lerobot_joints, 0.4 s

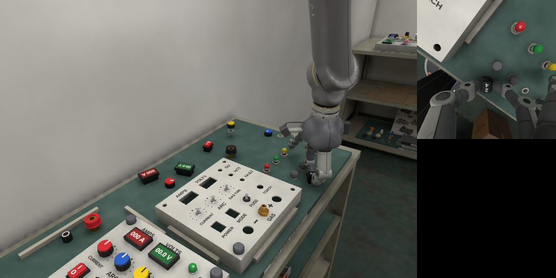R joints -4 49 -25 134 92 19 -64, 396 -133 45, 3 -4 -100, 64 -76 5, 23, tips 0 -25 176, 30 125 157, 0 22 178, -30 122 159. Torso joints 939. Base. Camera 179 510 501, 60 -65 -48, -75 -66 -5
{"j1.pos": -4.4, "j2.pos": 48.5, "j3.pos": -24.9, "j4.pos": 133.9, "j5.pos": 91.6, "j6.pos": 19.2, "j7.pos": -63.7, "grip.pos": 15, "thumb_x.pos": 0.0, "thumb_y.pos": -24.6, "thumb_z.pos": 176.0, "index_x.pos": 30.3, "index_y.pos": 124.8, "index_z.pos": 156.7, "middle_x.pos": 0.0, "middle_y.pos": 22.2, "middle_z.pos": 178.4, "ring_x.pos": -30.3, "ring_y.pos": 122.4, "ring_z.pos": 159.1, "t1.pos": 938.8, "forward.pos": 0.0, "left.pos": 0.0, "turn_left.pos": 0.0}

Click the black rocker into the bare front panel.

{"j1.pos": -5.1, "j2.pos": 45.0, "j3.pos": -25.5, "j4.pos": 135.4, "j5.pos": 85.6, "j6.pos": 18.5, "j7.pos": -59.6, "grip.pos": 4, "thumb_x.pos": 0.0, "thumb_y.pos": -14.5, "thumb_z.pos": 172.0, "index_x.pos": 30.3, "index_y.pos": 113.1, "index_z.pos": 166.0, "middle_x.pos": 0.0, "middle_y.pos": 7.0, "middle_z.pos": 172.5, "ring_x.pos": -30.3, "ring_y.pos": 111.3, "ring_z.pos": 167.6, "t1.pos": 939.0, "forward.pos": 0.0, "left.pos": 0.0, "turn_left.pos": 0.0}
